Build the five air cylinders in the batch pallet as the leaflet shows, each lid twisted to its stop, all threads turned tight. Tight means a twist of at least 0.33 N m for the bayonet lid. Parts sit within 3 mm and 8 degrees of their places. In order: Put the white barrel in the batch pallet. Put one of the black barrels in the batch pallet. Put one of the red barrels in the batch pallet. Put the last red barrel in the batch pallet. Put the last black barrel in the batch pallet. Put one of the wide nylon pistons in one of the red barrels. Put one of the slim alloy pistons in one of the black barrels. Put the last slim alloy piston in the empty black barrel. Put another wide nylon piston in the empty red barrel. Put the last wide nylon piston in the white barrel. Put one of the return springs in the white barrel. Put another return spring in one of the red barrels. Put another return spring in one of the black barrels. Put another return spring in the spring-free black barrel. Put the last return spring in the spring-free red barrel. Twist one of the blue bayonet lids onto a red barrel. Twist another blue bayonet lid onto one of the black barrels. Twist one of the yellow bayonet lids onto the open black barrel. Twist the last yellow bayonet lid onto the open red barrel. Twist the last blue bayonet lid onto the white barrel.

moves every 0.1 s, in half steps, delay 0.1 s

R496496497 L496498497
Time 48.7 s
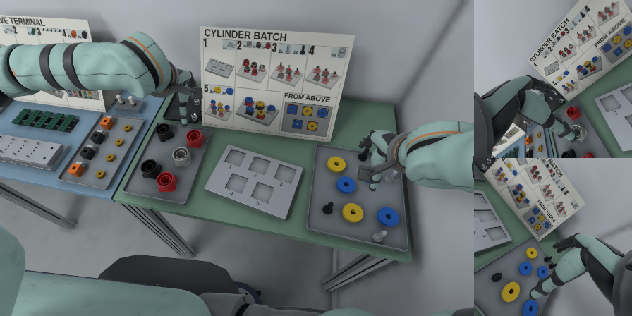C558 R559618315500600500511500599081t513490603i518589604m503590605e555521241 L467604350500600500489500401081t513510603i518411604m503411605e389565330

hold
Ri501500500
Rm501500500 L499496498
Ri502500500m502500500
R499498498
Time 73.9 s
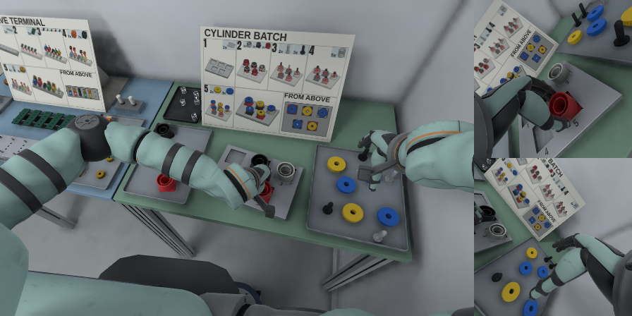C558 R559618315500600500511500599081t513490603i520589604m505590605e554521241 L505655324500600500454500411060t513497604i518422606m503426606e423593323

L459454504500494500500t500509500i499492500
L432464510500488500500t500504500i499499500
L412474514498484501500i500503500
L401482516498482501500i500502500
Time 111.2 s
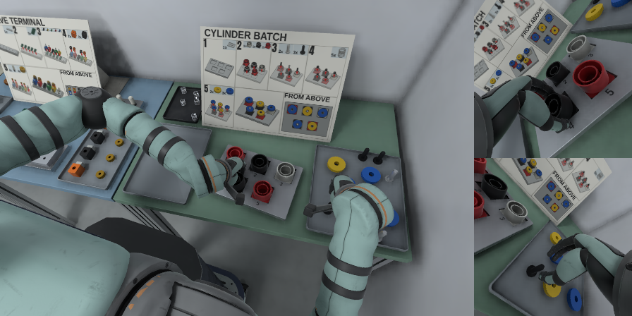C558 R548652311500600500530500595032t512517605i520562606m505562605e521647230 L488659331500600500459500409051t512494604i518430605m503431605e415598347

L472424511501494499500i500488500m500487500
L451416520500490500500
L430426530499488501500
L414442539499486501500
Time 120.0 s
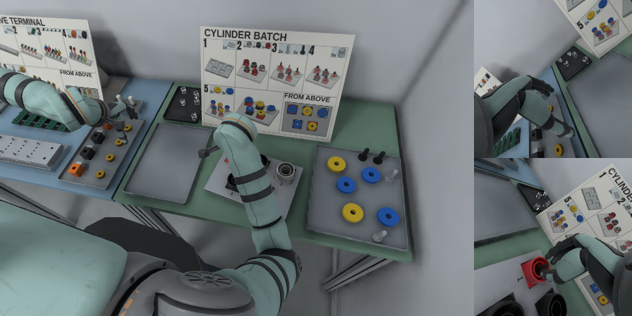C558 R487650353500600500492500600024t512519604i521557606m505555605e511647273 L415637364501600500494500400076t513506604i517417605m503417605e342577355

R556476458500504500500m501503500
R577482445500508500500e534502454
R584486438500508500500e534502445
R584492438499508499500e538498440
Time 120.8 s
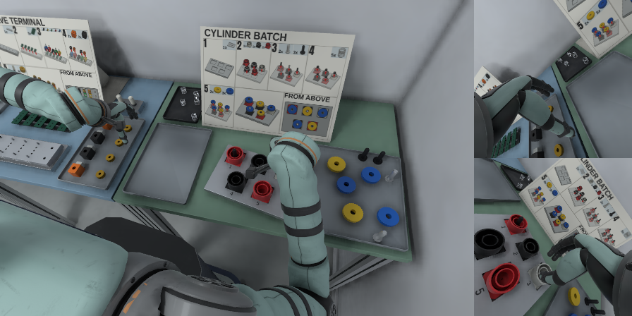C558 R520643330499600500503500600032t512517604i520562605m506562605e526645248 L415636364501600500494500400076t513506604i517417605m503417605e342577355

R584498438499512499500e515492439
R584498438499512499500e510492443
R584500438499510499500e506490447
R584500438500510500500e504490451
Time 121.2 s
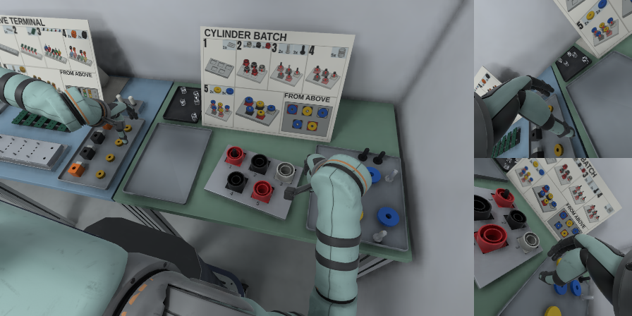C558 R537643318500600500510500599032t512517604i520562605m506562605e528644238 L415636364501600500494500400076t513506604i517417605m503417605e342577355

R584502438500510500500e503492458
R583502440499510499500e501492465
R583504440499510499500e502492472
R581508441499510499500e500492476
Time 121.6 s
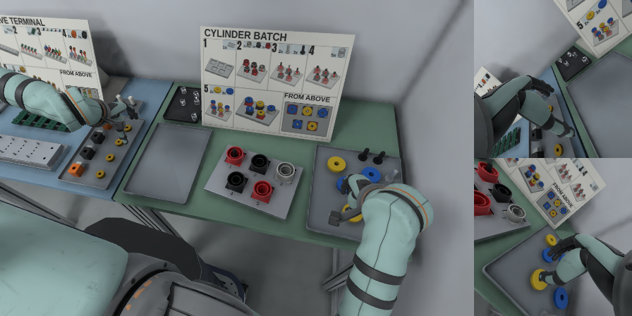C558 R558644303499600500518500598032t512517604i520562605m506562605e528641226 L415636364501600500494500400076t513506604i517417605m503417605e342577355

R571510448499508499500e501496483
R558512457500506497500
R539516471
R522516483
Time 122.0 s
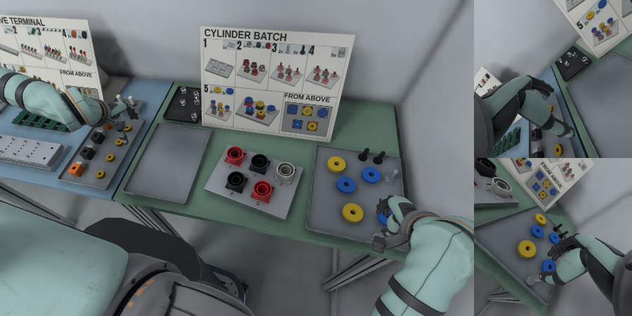C558 R573647293500600501523499597032t512517604i520562605m506562605e528641224 L415636364501600500494500400076t513506604i517417605m503417605e342577355

R509516492
R500514497
hold
hold
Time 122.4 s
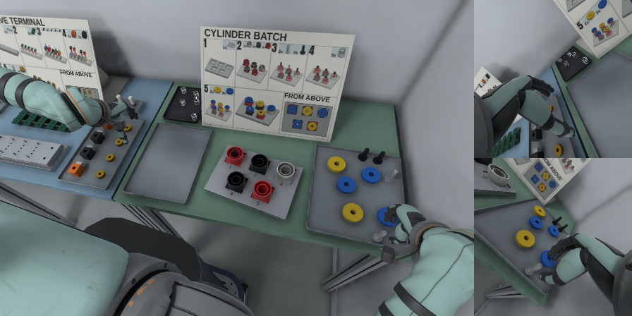C558 R575651291500600500523500597032t512517604i520562605m506562605e527642224 L415636364501600500494500400076t513506604i517417605m503417605e342577355

R499498499
hold
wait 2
R494506500t500505500i500496500m500495500
R491516502
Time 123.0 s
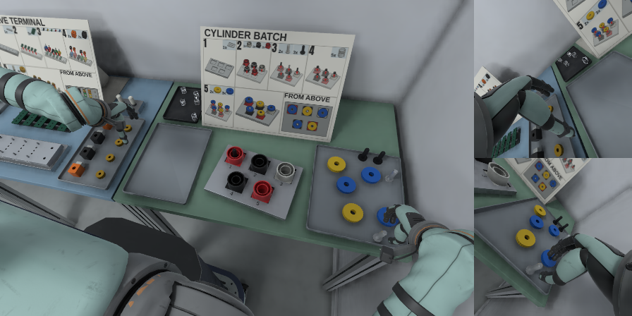C558 R575651291500600500523500597032t512517604i520562605m506562605e526642224 L415636364501600500494500400076t513506604i517417605m503417605e342577355

R493522501t500505500i500496500m500495500e482514510
R496524498t500504500i500496500m500495500e481514512
R499518499t500504500i500496500m500495500
R497510500i500496500m500495500
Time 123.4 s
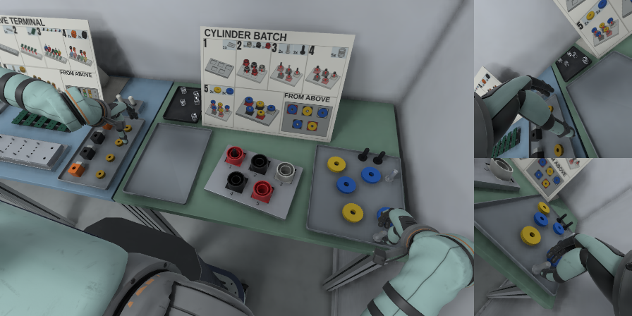C558 R574657292500600500523500597020t512523604i520556605m506555605e523644225 L415636364501600500494500400076t513506604i517417605m503417605e342577355

Rt500504500i500496500m500495500
Rt500504500i500496500m500495500
R499496499t500504500i500495500m500495500
Rt500504500i500495500m500495500
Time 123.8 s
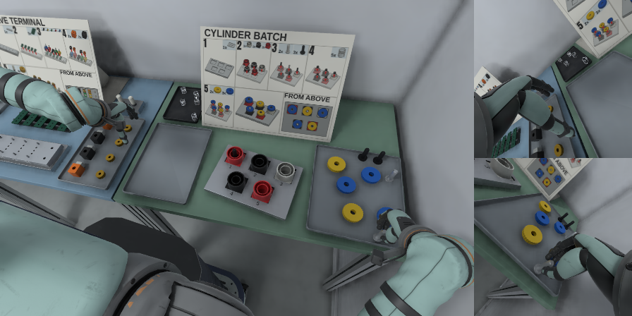C558 R574658292500600500523500597010t513528604i520551605m506549605e522645226 L415636364501600500494500400076t513506604i517417605m503417605e342577355

Rt500501500i500495500
Rt500499500m500501500
R497492500t501505498i500499499m499498498
R490474504500498500500t501510497i499498499m499496498
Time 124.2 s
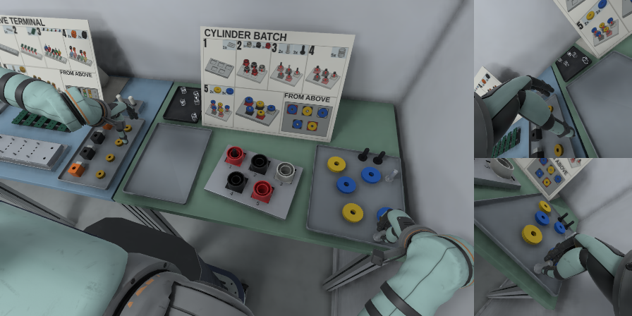C558 R574658292500600500523500597008t512527605i520547606m506547606e522645226 L415636364501600500494500400076t513506604i517417605m503417605e342577355

R477456507500494500500
R451450520500486500500i499496499e519486494
R424452532500480500500t501508498i499494498e516490500
R410462540500476500500t501509497e513492502
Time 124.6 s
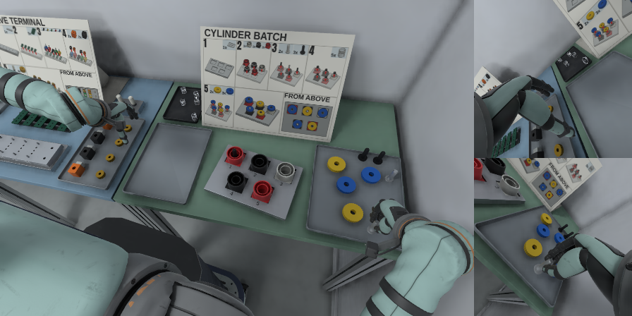C558 R567649295501600500516500599004t513531604i520549606m505545605e525643224 L415636364501600500494500400076t513506604i517417605m503417605e342577355

R404472542500474503500i499493497e512494508
R404480542500472503500t501510497m500496498e510498518
R404484542501470501500e510500523
R402486544501468501500t501509497e509500532
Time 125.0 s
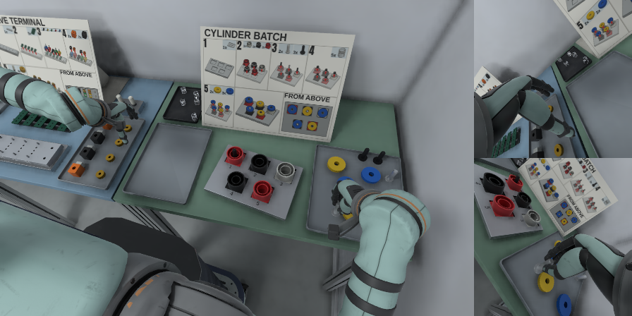C558 R546644305501600500496500600003t513531604i520549605m505544604e527642226 L415637364501600500494500400076t513506604i517417605m503417605e342577355

R402490544500468503500e508502539
R402492544501468501500e507504547
R402492544501468501500e504506553 L499498499
R401494545501470501500e501506561
